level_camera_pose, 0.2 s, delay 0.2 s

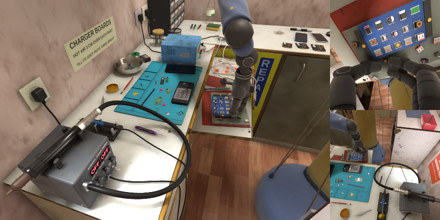R 300 594 647, 8 100 1, 53 -5 84, 13, tips 0 -19 158, 15 17 160, -15 16 160. Base. Camera 1382, -2 66 75, 100 4 0
R575648412508600501553495584013t500500500i500500500m500500500 B500500500

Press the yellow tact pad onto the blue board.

R575650412508600501553495585012t500500501i500501500
